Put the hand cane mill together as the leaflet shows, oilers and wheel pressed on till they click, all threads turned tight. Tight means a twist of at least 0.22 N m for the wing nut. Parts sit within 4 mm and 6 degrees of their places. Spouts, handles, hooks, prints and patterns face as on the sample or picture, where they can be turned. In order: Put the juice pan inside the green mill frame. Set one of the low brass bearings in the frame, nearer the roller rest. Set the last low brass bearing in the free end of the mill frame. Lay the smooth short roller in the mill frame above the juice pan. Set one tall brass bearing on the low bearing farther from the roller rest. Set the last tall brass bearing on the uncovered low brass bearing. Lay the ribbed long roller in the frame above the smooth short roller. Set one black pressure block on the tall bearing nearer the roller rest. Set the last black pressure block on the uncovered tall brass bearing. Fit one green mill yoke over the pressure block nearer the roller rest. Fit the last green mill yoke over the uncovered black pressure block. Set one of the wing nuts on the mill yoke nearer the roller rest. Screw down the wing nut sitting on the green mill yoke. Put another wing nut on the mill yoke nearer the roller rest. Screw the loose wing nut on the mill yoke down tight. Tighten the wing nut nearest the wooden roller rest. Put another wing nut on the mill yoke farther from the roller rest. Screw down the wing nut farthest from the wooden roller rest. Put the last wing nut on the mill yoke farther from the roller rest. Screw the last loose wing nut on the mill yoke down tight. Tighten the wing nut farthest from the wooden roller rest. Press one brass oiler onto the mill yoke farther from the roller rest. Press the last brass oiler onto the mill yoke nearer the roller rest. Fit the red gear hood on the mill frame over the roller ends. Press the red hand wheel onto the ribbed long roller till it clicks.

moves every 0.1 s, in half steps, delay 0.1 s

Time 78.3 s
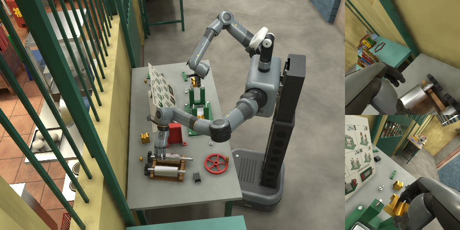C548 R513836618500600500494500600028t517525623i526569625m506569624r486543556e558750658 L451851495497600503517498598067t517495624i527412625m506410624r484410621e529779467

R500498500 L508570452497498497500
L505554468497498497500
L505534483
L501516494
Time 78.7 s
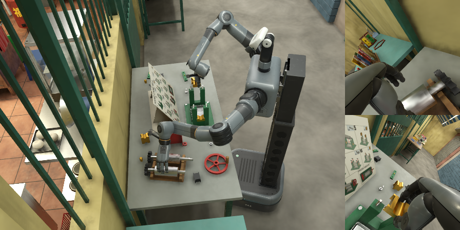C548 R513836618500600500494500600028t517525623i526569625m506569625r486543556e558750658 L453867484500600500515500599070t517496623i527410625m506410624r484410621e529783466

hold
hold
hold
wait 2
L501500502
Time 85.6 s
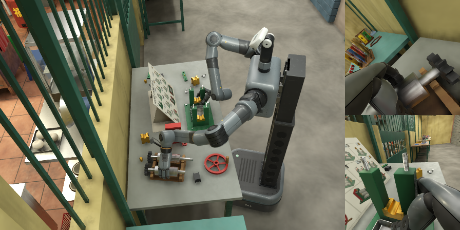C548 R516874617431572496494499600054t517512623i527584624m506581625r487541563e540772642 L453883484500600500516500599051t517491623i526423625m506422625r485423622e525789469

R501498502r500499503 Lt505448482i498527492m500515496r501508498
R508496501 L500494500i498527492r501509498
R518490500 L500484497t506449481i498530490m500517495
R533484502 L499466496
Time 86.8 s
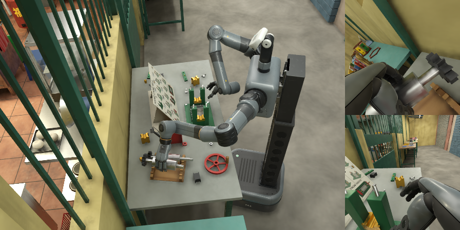C548 R533859621435576508511499599077t517500624i528594625m506594625r487540566e544764647 L453857482501600500533500595046t516487624i526424625m506424624r485423621e537779462

R526454523497536490500e530458524 L510436510500538500500
R523454522497536490500t500497499 L510438512500536500500
R522454526495536491500 L510438515501536502500
R521454529495536491500e541474541 L512442518500538500500
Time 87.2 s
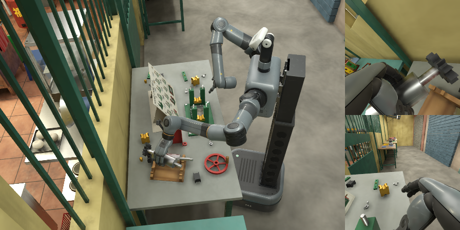C548 R539848627447581524541499591096t517488622i529606623m506606625r487540566e553754656 L454844483500600500561500580046t516487624i526424625m506424624r485423621e548773457

R520454530495536491500e548460528 L514440520500538500500
R518454529495536494500e550464529 L516440520500538500500
R518454532495536494500 L518442522500536500500
R516456536494536492500 L519444526500536500500
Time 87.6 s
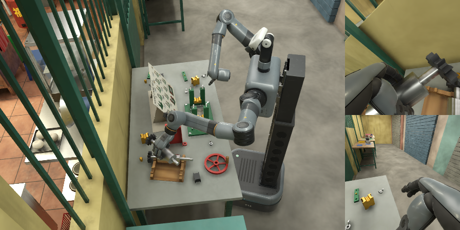C548 R543838633460585534564500577096t517487622i529606623m506606625r487540566e563747663 L457833487501600500581500559046t516487624i526424625m506424624r485423621e557771455

R512458540492536494500 L517446530500538500500
R510462544492536494500 L517448530500538503500
R507464543492536494500 L520448530501536502500
R501470546493536495500 L523450531500536500500
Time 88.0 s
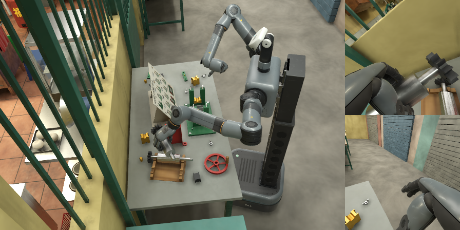C548 R545829641475589538582499557096t517487622i529606623m506606625r487540566e575748674 L460824493500600500594500534046t516487624i526424625m506424624r485423621e564770454

R495476551492536496500 L521452535500538500500
R487486554492536496500 L521454535500536500500
R482498554492536496500 L520456538500536500500
R478508552490534498500e510514515 L522458539500538500500e507508496
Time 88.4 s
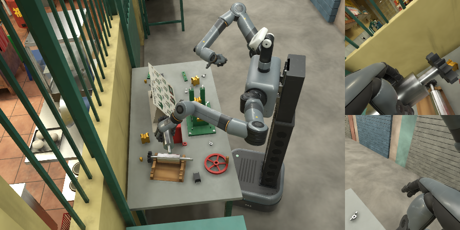C548 R544825650486592537594500535096t517487622i529606623m506606625r487540566e581750679 L464816500500600500600500510046t516487624i526424625m506424624r485423621e567770454

R474516547492534499500 L522458539500538500500
R472522541492536499500 L523460538500536500500
R472528538490536500500 L524464539500536500500
R471534537491536502500 L524464542500538500500
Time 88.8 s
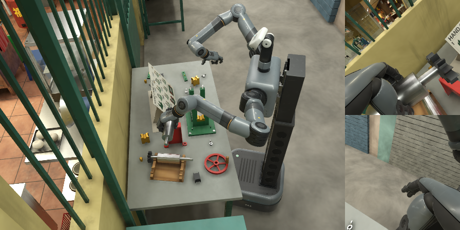C548 R537829661499595532600499505096t517487622i529606623m506606625r487540566e581755683 L469809509500600500598500478046t516487624i526424625m506424624r485423621e569771453

R472538536491536502500 L525464544500538500500
R473540533490534503500 L525466544500536500500
R473540530490534503500 L525470544500536500500
R474540529490536503500 L525470544500538500500
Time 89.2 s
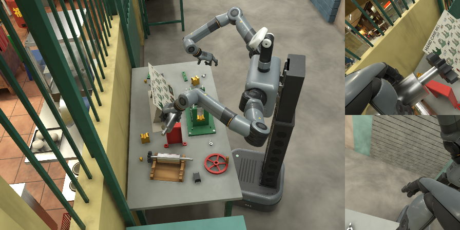C548 R531836667505597525598499481096t517487622i529606623m506606625r487540566e578760684 L473804517500600500589500455046t516487624i526424625m506424624r485423621e567771453

R475542526491536505500 L525472544500538500500
R476544525492534506500 L525474547500536500500
R476544525491534508500 L528476547500536500500
R476544525491536508500 L527476545500536500500
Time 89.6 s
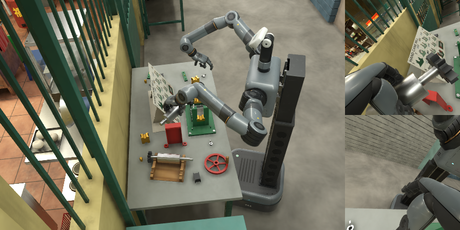C548 R525847673509598515588499453096t517487622i529606623m506606625r487540566e575769686 L478799528500600500570500429046t516487624i526424625m506424624r485423621e563770454

R478546523491536508500 L525478547500538500500
R479548522494534508500 L526480548500538500500
R478548521494534508500 L528482547500536500500
R480548519492536509500 L527486545500536500500
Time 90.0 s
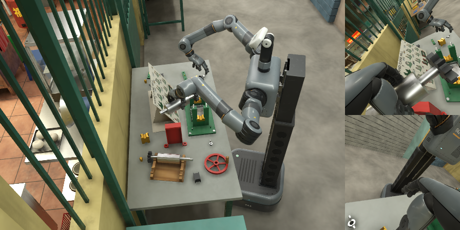C548 R519857678507599507572500431096t517487622i529606623m506606625r487540566e573777688 L484797538500600500547500412046t516487624i526424625m506424624r485423621e556768456

R482546520493536511500 L526486548500536500500
R484544518495532509500 L528488550500538500500
R486538514496528508500 L528490547500538500500
R490528510497520505500 L527492545500536500500
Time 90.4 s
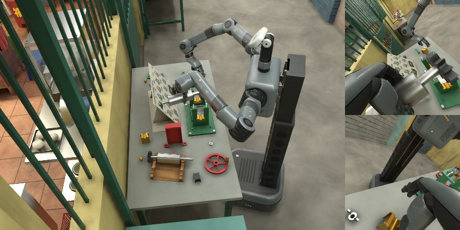C548 R515866681503600502554500416096t517487622i529606623m506606625r487540566e574782689 L488796547500600500524500403046t516487624i526424625m506424624r485423621e551767459

R495516507498512504500 L525494544500534500500
R498508501500506503500 L517494527500522500500
hold
R503498500
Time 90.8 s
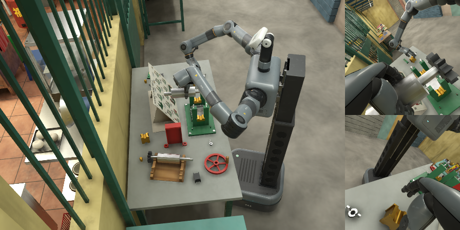C548 R513871683501600500544500410096t517487622i529606623m506606625r487540566e574786690 L493796556501600500500500400046t516487624i526424625m506424624r485423621e544765463

hold
hold
hold
hold
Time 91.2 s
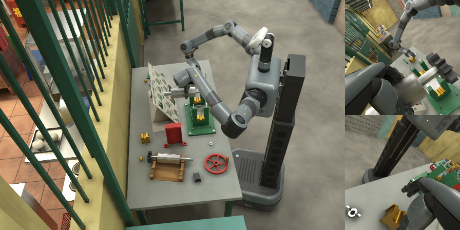C548 R513871683500600500545500410096t517487622i529606623m506606625r487540566e574786690 L493796555501600500500500400046t516487624i526424625m506424624r485423621e544765463

R504498499 L504490502
hold
R503498500
hold
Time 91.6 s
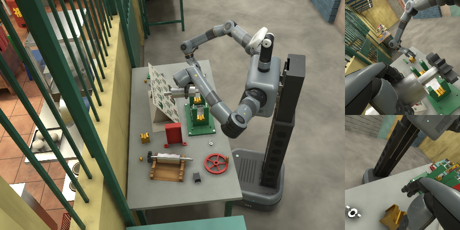C548 R513871683500600500545500411096t517487622i529606623m506606625r487540566e574785690 L493796556501600500500500400046t516487624i526424625m506424624r485423621e544765463

hold
L514494520498516501500
L524498539498532501500e469486523
L528502550500536500500e464484529
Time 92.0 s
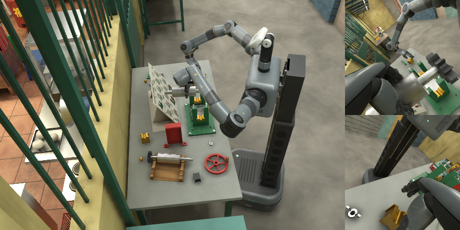C548 R513871683500600500545500411096t517487622i529606623m506606625r487540566e574785690 L495797559500600500489500401046t516487624i526424625m506424624r485423621e540764465

L525504549501536502500
L525508547500538500500
L524508542500538500500
L526512541500538500500
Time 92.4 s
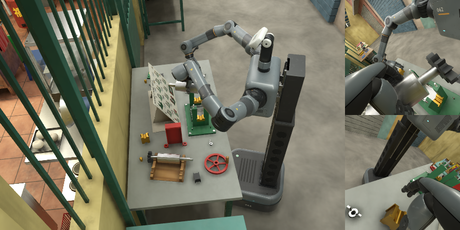C548 R513871683500600500545500410096t517487622i529606623m506606625r487540566e574786690 L500800570501600500461500408046t516487624i526424625m506424624r485423621e531762473

L524514542501536502500
L524518542501536502500
L523522538500538500500
L521524535500538500500e463502546
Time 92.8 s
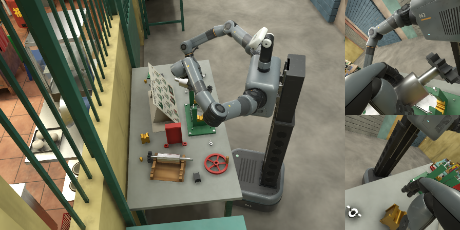C548 R513871683500600500545500411096t517487622i529606623m506606625r487540566e574786690 L504805578500600500440500420046t516487624i526424625m506424624r485423621e525763479

L519526533501536502500e466502546
L518530532501536502500t507448480i498529491m500516496r500509498e467508545
L518532529498538501500e467514548
L517534524498538501500e470516548
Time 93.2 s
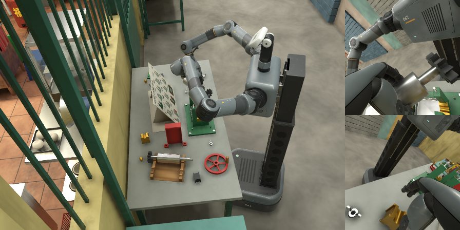C548 R513871683500600500545500411096t517487622i529606623m506606625r487540566e574785690 L508814585501600500420501441046t517487624i526424625m506424625r485423621e516764489

L515536521501536502500e473516546
L512540518501536502500e476518543
L511542514500536500500e477520545
L510546512500536500500e479524543
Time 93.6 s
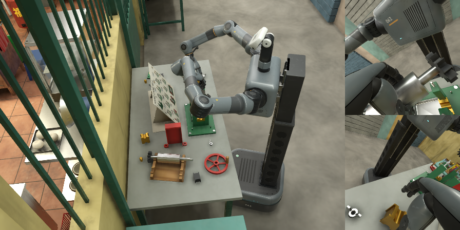C548 R513871683500600500545500411096t517487622i529606623m506606625r487540566e574786690 L511825590500600500405500469046t517487624i526424625m506424625r485423621e509770501

L509550511500536500500e480526542
L506550508501530502500e485524533
L505542503501522502500e489522524
L503526500500514503500e494512515
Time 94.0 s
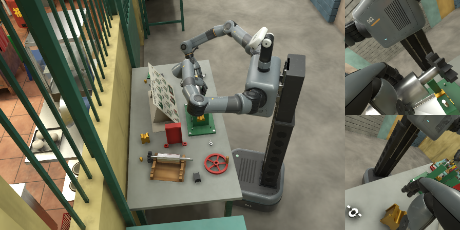C548 R513871683500600500545500411096t517487622i529606623m506606625r487540566e574785690 L512836592501600500401501489046t517487624i526424625m506424625r485423621e506775508

L503512500e496508511
L504500499500502500500e498504504
Le500498500
hold
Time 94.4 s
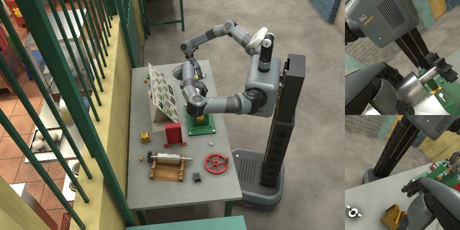C548 R513871683500600500545500411096t517487622i529606623m506606625r487540566e574786690 L512840592501600500400501494046t517487624i526424625m506424625r485423621e505778510

hold
hold
hold
hold
L502490499t505449480
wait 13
Lt504449480m500516495
hold
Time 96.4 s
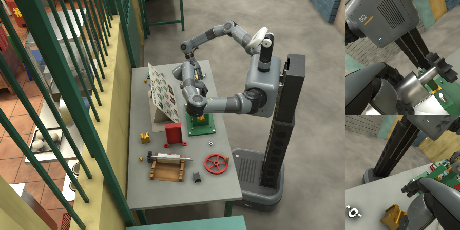C548 R513871683500600500545500411096t517487622i529606623m506606625r487540566e574785690 L512840592501600500400501494046t517487624i526424625m506424625r485423621e505778510

L502494499
L502500499
L503508500
L503520500
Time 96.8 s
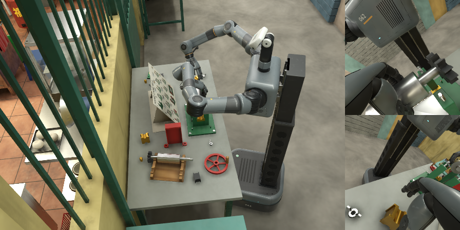C548 R513871683500600500545500411096t517487622i529606623m506606625r487540566e574785690 L512842592501600500400501494046t516487624i526424625m506424625r485423621e505778510

L503530500498502501500e496510511
L503538500498504501500e496512514
L501542502e496516511
L501542502500502500500e495522512
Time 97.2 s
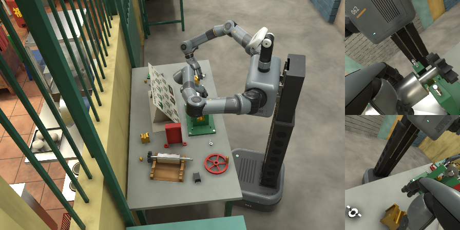C548 R513871683500600500545500411096t517487622i529606623m506606625r487540566e574786690 L512852592500600499400500496046t516487623i526424625m506424625r485423621e504782512

L501540502498502501500e496520511
L503536500e496516514
L503532500498502501500e498514510
L503520500e498512507
